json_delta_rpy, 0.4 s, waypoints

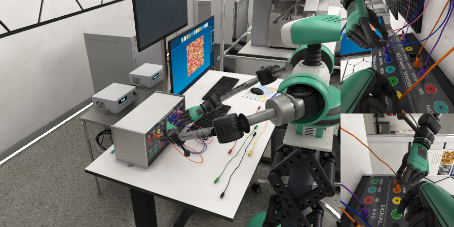R 598 20 150, 81 20 -56, -4 96 28, 8, tips 18 30 106, 18 64 108, 6 44 74, -10 40 66, -21 39 60. L 643 173 152, 84 -9 -53, 4 99 -10, 0, tips 19 -42 104, 19 -52 106, 6 -45 63, -10 -43 56, -22 -42 51. Base. Camera -36 1357 1031, 41 -78 -48, -90 -43 -6

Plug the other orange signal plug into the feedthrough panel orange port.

{"right": {"position": {"x": 3.6, "y": -0.1, "z": -2.6}, "rotation": {"roll": 0.0, "pitch": 0.2, "yaw": 0.0}, "thumb": {"thumb_x": 0.0, "thumb_y": -0.1, "thumb_z": 0.0}, "index": {"index_x": -0.3, "index_y": -0.8, "index_z": 0.1}, "middle": {"middle_x": -0.1, "middle_y": 0.2, "middle_z": 0.3}, "ring": {"ring_x": 0.0, "ring_y": -0.1, "ring_z": 0.0}, "little": {"little_x": 0.2, "little_y": 0.0, "little_z": 0.0}}, "left": {"position": {"x": 23.2, "y": 3.3, "z": -0.9}, "rotation": {"roll": 0.2, "pitch": 0.0, "yaw": 0.4}, "thumb": {"thumb_x": 4.0, "thumb_y": -26.7, "thumb_z": -21.6}, "index": {"index_x": 6.0, "index_y": 26.4, "index_z": -21.5}, "middle": {"middle_x": 0.0, "middle_y": 0.0, "middle_z": -0.1}, "ring": {"ring_x": -0.1, "ring_y": -0.2, "ring_z": -0.2}, "little": {"little_x": 0.4, "little_y": 0.7, "little_z": 0.8}}, "base": {"forward": 0.3, "left": 0.0, "turn_left": 0.0}}
